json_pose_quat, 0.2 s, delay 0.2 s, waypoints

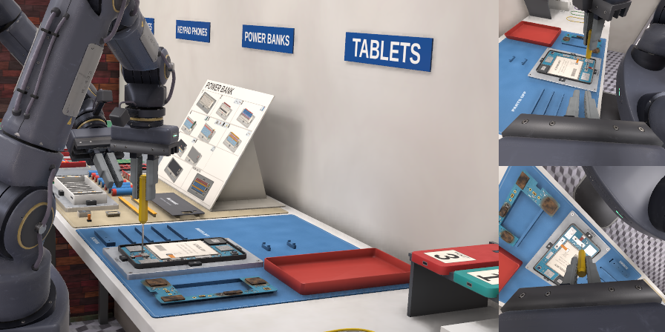R 330 31 982, 0 1 -100, -76 65 0, 15. L 315 187 973, 15 -77 -63, -98 -18 -1, 9. Base. Camera -86 -1355 1301, 40 90 -18, 92 -40 4
{"right": {"position": [0.330, 0.031, 0.982], "rotation": [0.002, -0.416, 0.910, 0.003], "gripper": 0.015}, "left": {"position": [0.315, 0.187, 0.973], "rotation": [0.274, 0.692, -0.579, 0.335], "gripper": 0.009}, "base": [0.000, 0.000, 0.000]}

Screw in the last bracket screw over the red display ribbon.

{"right": {"position": [0.330, 0.031, 0.980], "rotation": [0.002, 0.028, 1.000, -0.002], "gripper": 0.000}, "left": {"gripper": 0.010}}
